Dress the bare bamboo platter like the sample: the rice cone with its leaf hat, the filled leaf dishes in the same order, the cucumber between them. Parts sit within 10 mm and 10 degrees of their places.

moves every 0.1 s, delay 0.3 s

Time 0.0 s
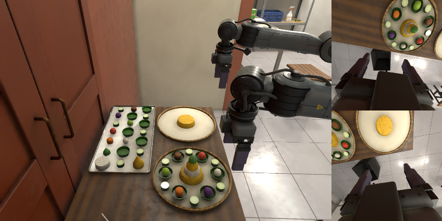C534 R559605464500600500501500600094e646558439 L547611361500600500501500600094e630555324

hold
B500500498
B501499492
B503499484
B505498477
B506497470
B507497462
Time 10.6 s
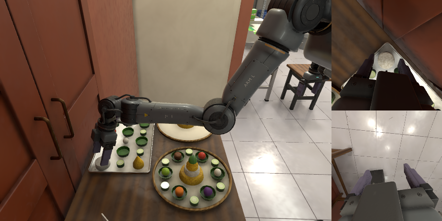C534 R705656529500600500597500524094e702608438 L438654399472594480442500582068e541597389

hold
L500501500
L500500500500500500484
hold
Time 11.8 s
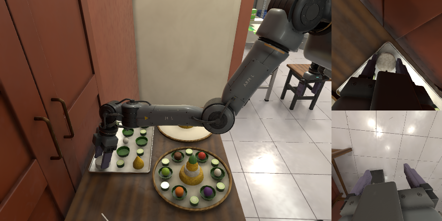C534 R705656529500600500597500524094e702608438 L438658399472594480442500581054e541597390

L538493530
L540497532
L540498531
L540498531
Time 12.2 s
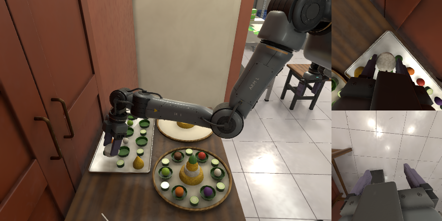C534 R705656529500600500597500524094e702608438 L449649407472594480442500581054e548600388

L541499532
L541499532
L540499532
L540500532
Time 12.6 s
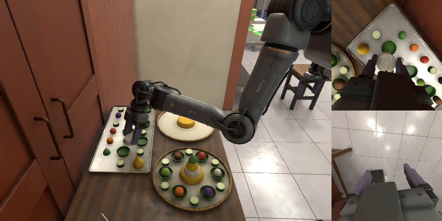C534 R705656529500600500597500524094e702608438 L469648423472594480442500581054e559603384

L540501532
L541502532e500500498
L541502532
L540502532
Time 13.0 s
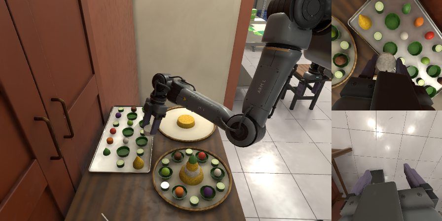C534 R705656529500600500597500524094e702608438 L485647435472594480442500581054e561603380

L540502532
L540503532
L540503531
L536503528
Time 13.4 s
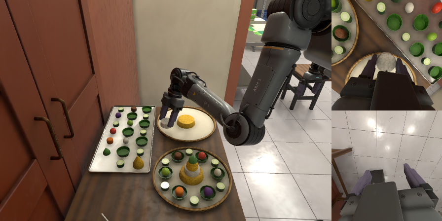C534 R705656529500600500597500524094e702609438 L503648450472594480442500581054e559603380

L530503524
L521502517
L513501511
L507501505
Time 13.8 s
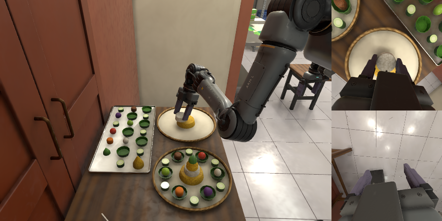C534 R705656529500600500597500524094e702609438 L519649463472594480442500581054e555602385

hold
L500500500
hold
hold
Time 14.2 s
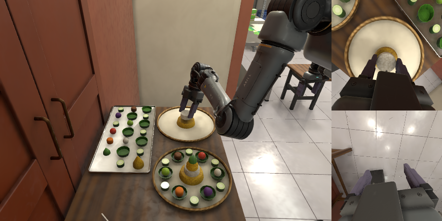C534 R705656529500600500597500524094e702609438 L525650467472594480442500581054e554603388

L500504501
L501509501
L501509501
L500507500500500500505
hold
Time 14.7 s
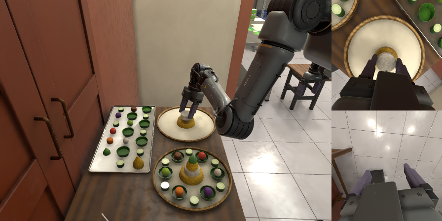C534 R705656529500600500597500524094e702609438 L525651467472594480442500581054e555603389

hold
L500500500
hold
hold
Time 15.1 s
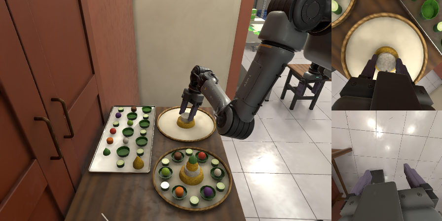C534 R705656529500600500597500524094e702609438 L525653467472594480442500581054e555603389

L500499500
L499491499
L495484495
L485485481
L475489466500500500496
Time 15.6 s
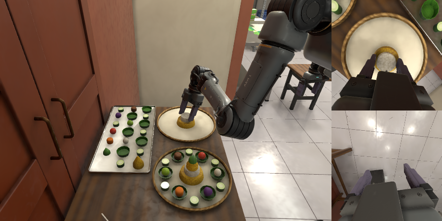C534 R705656529500600500597500524094e702609438 L525652467472594480442500581059e555603389

L470493458501498498500
L468496457503497497500
L468498458504495497500
L467498457504494496500
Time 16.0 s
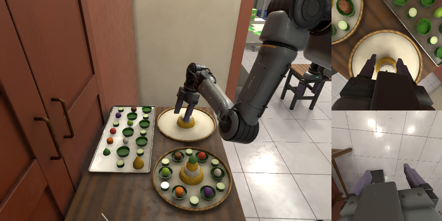C534 R705656529500600500597500524094e702609438 L517647456473594480442500581059e556602382

L467499457504494496500
L468500458504494496500
L468501458505493495500
L468502458505492494500
